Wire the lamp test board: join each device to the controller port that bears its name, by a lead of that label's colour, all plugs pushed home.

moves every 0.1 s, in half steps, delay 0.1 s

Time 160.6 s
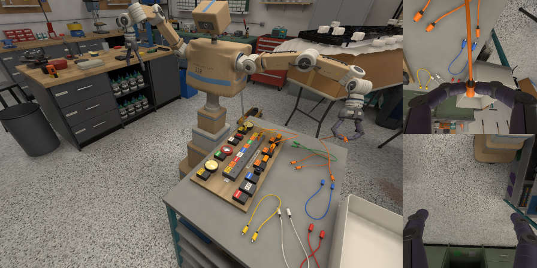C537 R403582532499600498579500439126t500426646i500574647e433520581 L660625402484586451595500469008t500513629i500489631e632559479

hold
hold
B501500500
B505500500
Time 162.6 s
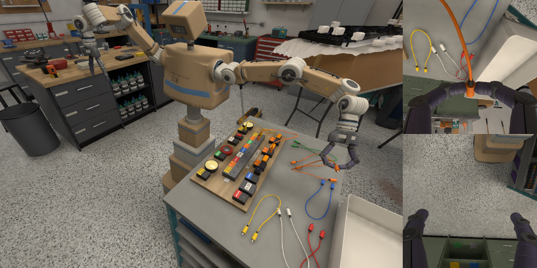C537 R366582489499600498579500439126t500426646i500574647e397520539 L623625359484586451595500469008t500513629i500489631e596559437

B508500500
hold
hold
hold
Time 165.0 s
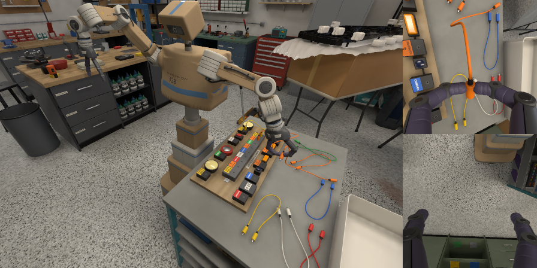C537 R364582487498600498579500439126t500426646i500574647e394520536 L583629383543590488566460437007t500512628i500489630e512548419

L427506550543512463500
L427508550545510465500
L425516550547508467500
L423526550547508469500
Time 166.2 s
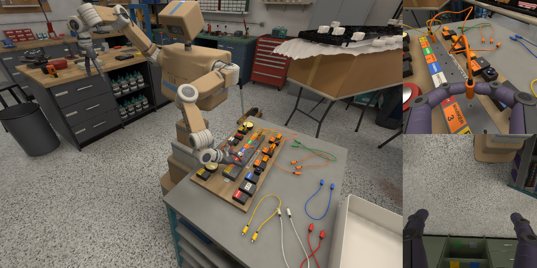C537 R364582487499600498579500439126t500426646i500574647e394520536 L551656405582546534541495409007t500512628i500489630e487586430

L502498502500500500500t500488493i500521486
Lt500492495i500516490
Li500515491
Lt500492495
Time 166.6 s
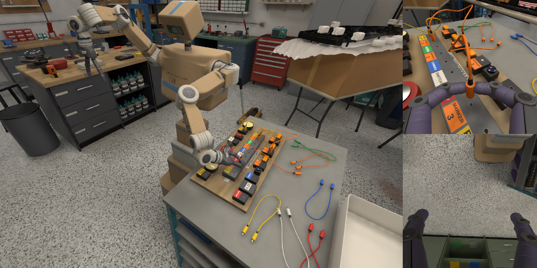C537 R364582487499600498579500439126t500426646i500574647e394520536 L551656405582545534541495409008t500513629i500489631e487586430

hold
hold
L502498502
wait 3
L500498502500500498500
L498502502502500496500
L496506500503498492500
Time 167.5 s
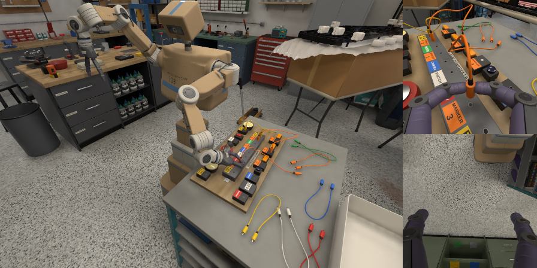C537 R364582487499600498579500439126t500426646i500574647e394520536 L551656405582545534541495409008t500513629i500489631e487586430

L494508499505498491500
L494508499505500491500
L498510502
L500510502
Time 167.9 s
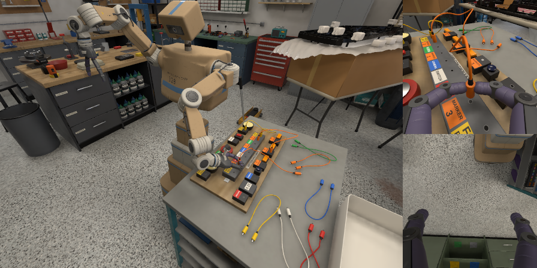C537 R364582487499600498579500439126t500426646i500574647e394520536 L549658404585539536541496409008t500513629i500489631e490589428

L502506504
L502504504
L500504502
L500504502
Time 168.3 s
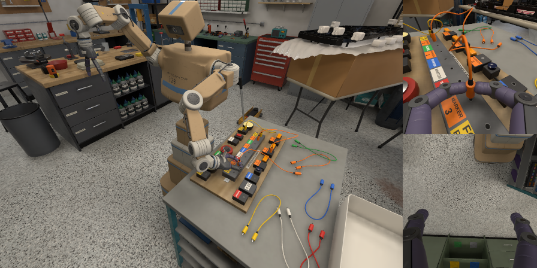C537 R364582487499600498579500439126t500426646i500574647e394520536 L550660404585538536541496409008t500513629i500489631e491591427

L502502502
L502502504
L502504504
L502506504t500490495i500516490
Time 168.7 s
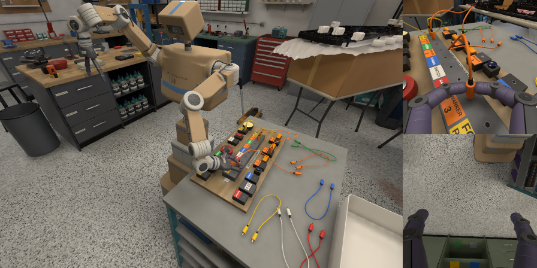C537 R364582487499600498579500439126t500426646i500574647e394520536 L549661404585538536541496409008t500513629i500489631e491591427

L502506504t500488493i500519487
L502506504t500486492i500521485
L502506504t500485490i500524482
L502498502t500482488i500527479
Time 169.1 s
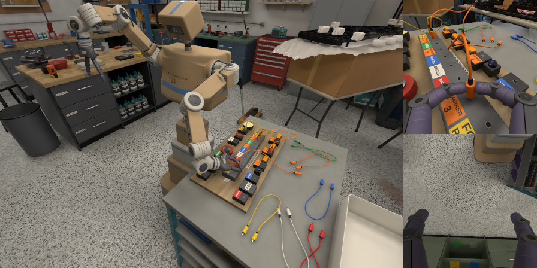C537 R364582487499600498579500439126t500426646i500574647e394520536 L550662404585538536541495409008t500513629i500489630e492592427

Lt500481487i500528477
hold
Li500529477
hold
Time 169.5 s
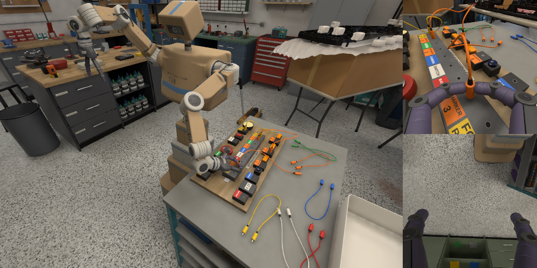C537 R364582487499600498579500439126t500426646i500574647e394520536 L550662404585538536541496409007t500513629i500489630e492592427

hold
Lt500482488i500528478
L500500504t500485490i500524483
L500502504t500489493i500519488
L502506504t500491494i500516490
L502510504t500488493i500519487
L502512504t500486491i500522484
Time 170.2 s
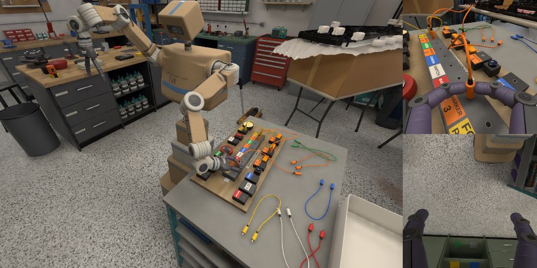C537 R364582487499600498579500439126t500426646i500574647e394520536 L550662404585538536541495409008t500513629i500489630e492592426

L502514504t500484490i500525482
L502512504t500482488i500527479
L502514504t500481487i500528477
L502516504
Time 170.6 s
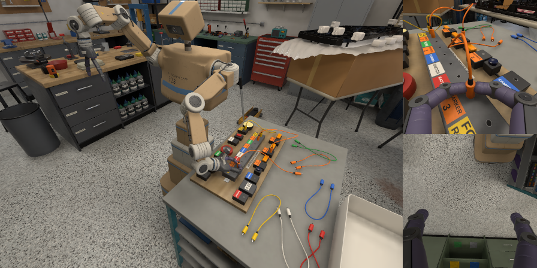C537 R364582487499600498579500439126t500426646i500574647e394520536 L549664404585538536541495409007t500513628i500489630e493593426

L502520504t500482488i500529477
L502522504
L504500500500500500500
L502498502
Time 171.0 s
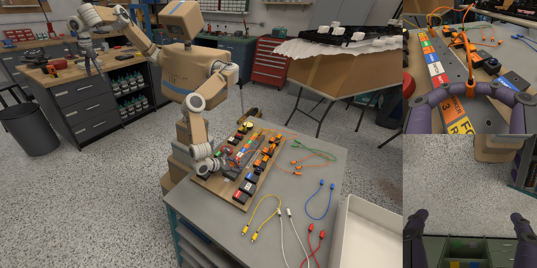C537 R364582487499600498579500439126t500426646i500574647e394520535 L550664404585538536541495409007t500513628i500489630e494593426

hold
L502500504500500500500
hold
hold
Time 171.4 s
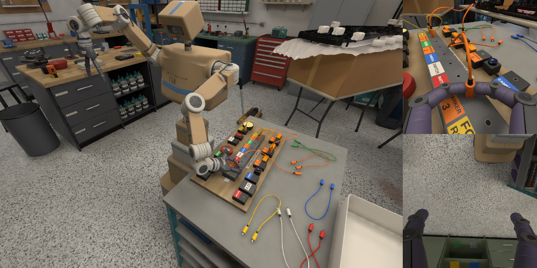C537 R364582487499600498579500439126t500426646i500574647e394520536 L549664404585538536541495409007t500512628i500489630e493593426

L502498502
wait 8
Lt500490495i500517490
L502500504t500501500i500501500
Lt500502500i500498500
Lt500504500i500496500
Lt500506501i500492500
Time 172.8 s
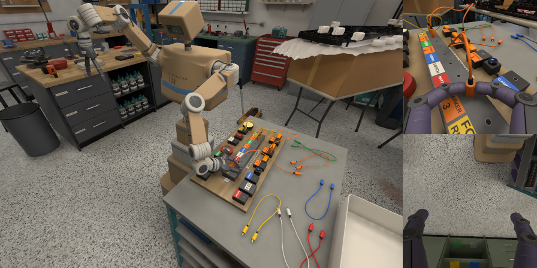C537 R364582487499600498579500439126t500426646i500574647e394520536 L549664404585538536541495409010t500514629i500488631e493593426

Lt500507502i500492500
Lt500503501i500496500
hold
L500498504
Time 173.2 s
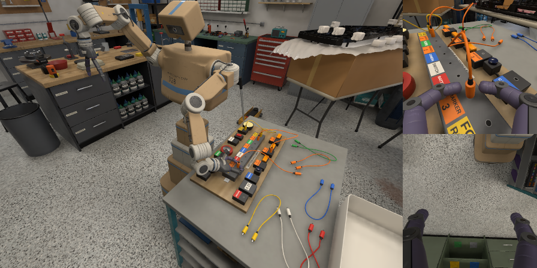C537 R364582487499600498579500439126t500426646i500574647e394520536 L550664404585538536541495409024t500520630i500480631e493593426

Lt500499500
L500496502
L498494500
L488488497
L471474491
L456452484
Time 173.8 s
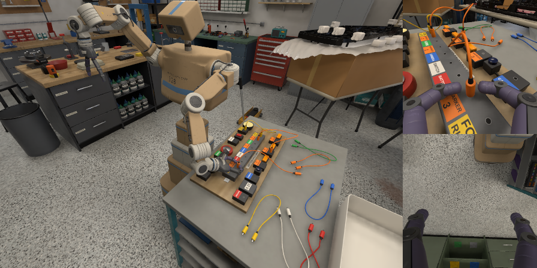C537 R364582487499600498579500439126t500426646i500574647e394520536 L548663404585538536541495409023t500520630i500481631e493592426

L448428479
L456408484
L473392491502500500500
L490386499
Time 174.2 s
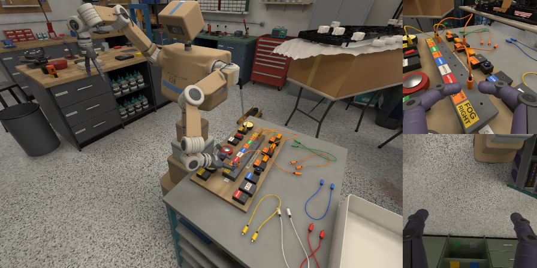C537 R364582487499600498579500439126t500426646i500574647e394520536 L539650400585538536541495409023t500520630i500481631e491582426

L498384502
L502382502
L502388502
L504398504
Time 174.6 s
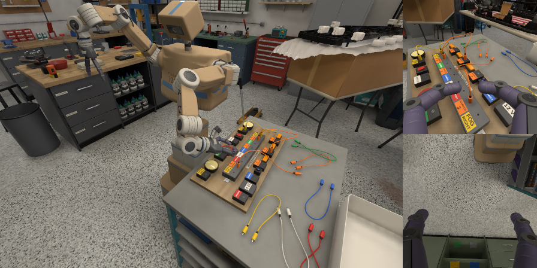C537 R364582487499600498579500439126t500426646i500574647e394520536 L537627399585538536541496409023t500520630i500481631e486567431

L504422504
L502448502
L502476502
hold
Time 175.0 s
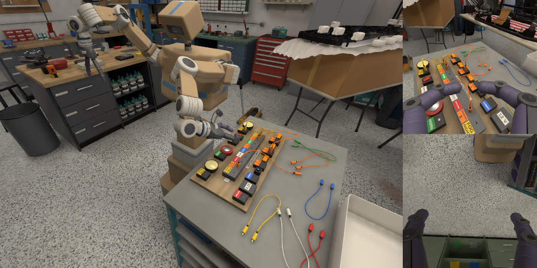C537 R364582487499600498579500439126t500426646i500574647e394520536 L537610399585538536541496409023t500520630i500481631e486558434

hold
L502498504
hold
L504498502502502504500
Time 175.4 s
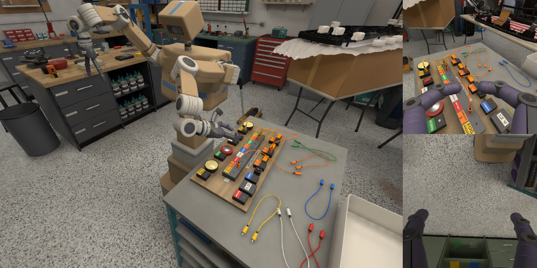C537 R364582487499600498579500439126t500426646i500574647e394520536 L537610399585538537541496409023t500520630i500481631e486558435

L508500499507504507500
L514500495513504511500
L517502492518508514500
L523504490522512520500
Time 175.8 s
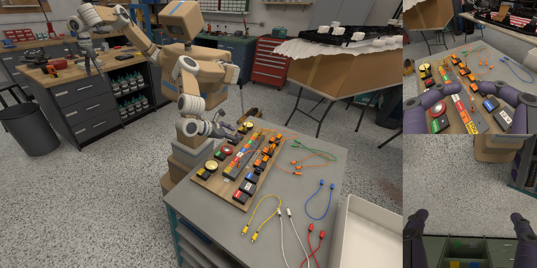C537 R364582487499600498579500439126t500426646i500574647e394520536 L539610398584540537539504408023t500520630i500481631e487557433

L527506487527514523500
L529506485531518527500e522498482
L535508484536522533500e520496482
L539508484540526534500e524498481
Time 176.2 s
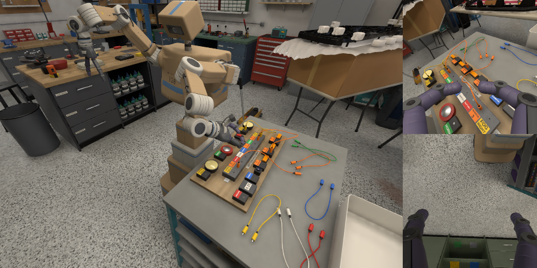C537 R364582487499600498579500439126t500426646i500574647e394520536 L544612395580547537525529408023t500520630i500481631e490557430

L542506480542530538500e530496475
L544508477544534540500e532496475
L546506479544538542500e532496475
L550506479544544542500e532498477
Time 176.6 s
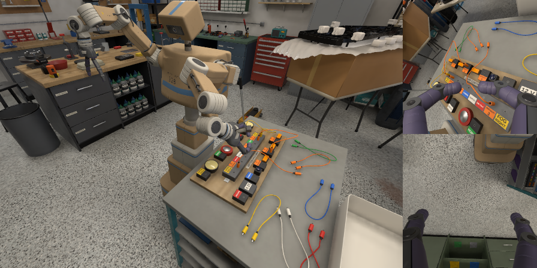C537 R364582487499600498579500439126t500426646i500574647e394520536 L553615389573558536489562422023t500520630i500481631e497556424

L552504479545550544500e534500476
L556504478545554544500e538500476
L556504480545556544500e540498476
L560502480544562542500e540496478
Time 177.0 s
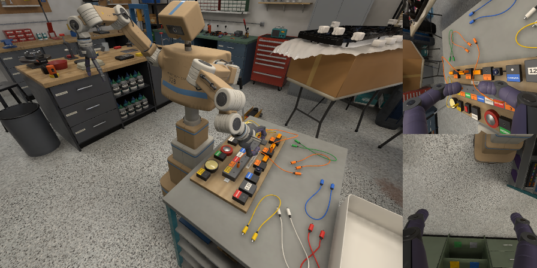C537 R364582487499600498579500439126t500426646i500574647e394520536 L564617384565569532445571457023t500520630i500481631e504556420

L560500482542564540500e538496480
L561500486542566538500e540500480
L559498488540568534500e540502482
L559496488536568533500e538504482
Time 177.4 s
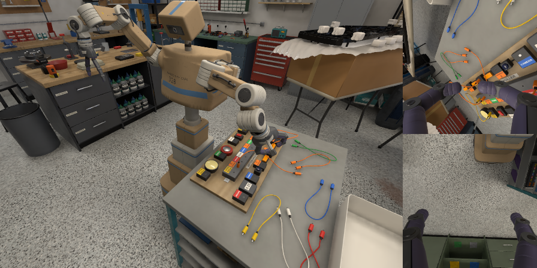C537 R364582487499600498579500439126t500426646i500574647e394520536 L575617380559577526420560502023t500520630i500481631e510555416

L559494490533570529500e541502484
L557494492533570525500e539502486
L556492494531568523500e537500488
L552492497528566519500e535500490
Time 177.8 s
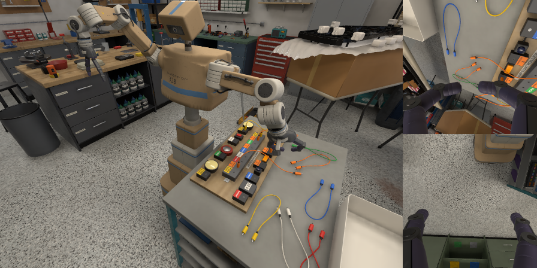C537 R364582487499600498579500439126t500426646i500574647e394520536 L588617377553583517427534559023t500519630i500481631e521556413

L548490499526562515500e529500493
L544490499523558512500
L542490500521554510500
L538490502519550508500
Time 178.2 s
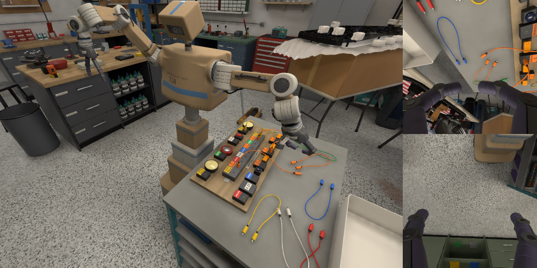C537 R364582487499600498579500439126t500426646i500574647e394520536 L597616376550586511452517586023t500520630i500481631e525556411

L533490505517544506500
L529492505515540505500e518496498
L522492504511532505500e518498498
L519492504508526503500e514500499
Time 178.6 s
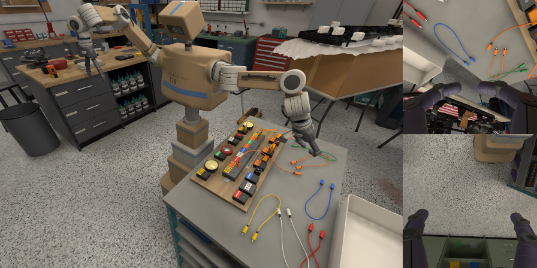C537 R364582487499600498579500439126t500426646i500574647e394520536 L604615376548587505482504598023t500520630i500481631e531556410

L515494505506520501500
L509496505504512500500
L502496504502504500500
hold
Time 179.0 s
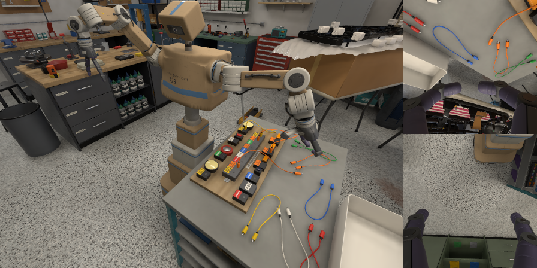C537 R364582487499600498579500439126t500426646i500574647e394520536 L606614376548587504492500600023t500520630i500481631e532557410

L500496504500500500500
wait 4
L496496504
hold
hold
